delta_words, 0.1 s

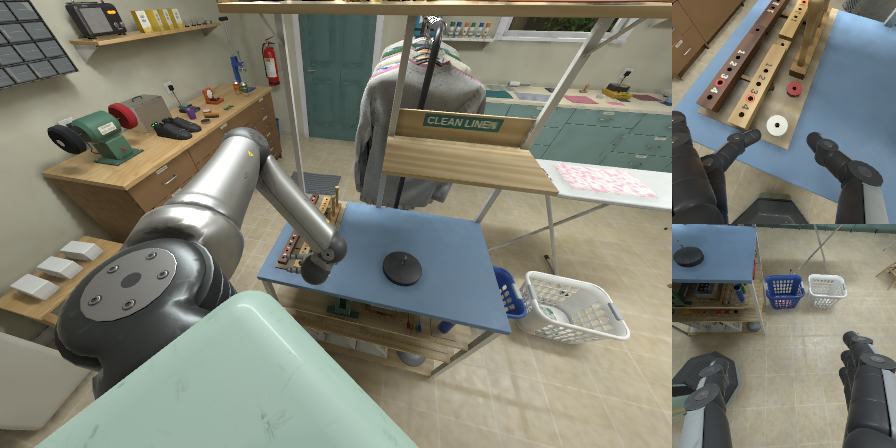R 596 434 -274, 22 73 64, 97 -11 -21, 126, tips 0 -75 145, 23 74 147, 0 74 147, -23 74 147. L -65 667 463, -5 77 64, 100 1 7, 52, tips 0 36 145, 23 -103 129, 0 -34 146, -23 -103 129. Base. Head 42 46. Camera 1614, 0 72 70, 100 0 0

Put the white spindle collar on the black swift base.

R right 0 tipaway 0 L left 8 down 28 away 12 tipaway 0 open 1t500500500i500500500m500500500r500500500 B500500500 E500500
